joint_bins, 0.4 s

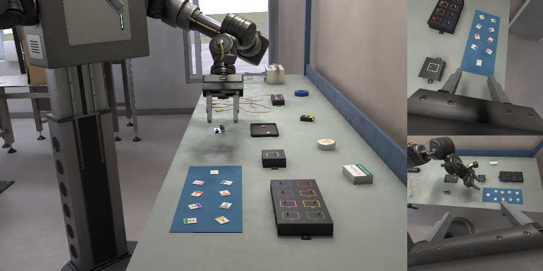R joints 123 34 -74 142 -69 7 -30, 395 -74 421, 38 51 -77, 86 -50 10, 110. L joints 56 32 -56 109 -71 -33 -82, 567 107 125, 44 -45 -78, -70 -72 3, 58. Torso joints 803. Camera 1362 -614 415, -74 61 -30, 64 76 -5

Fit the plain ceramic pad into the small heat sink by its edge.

128 127 128 128 128 128 129 255 143 83 96 62 127 121 125 134 128
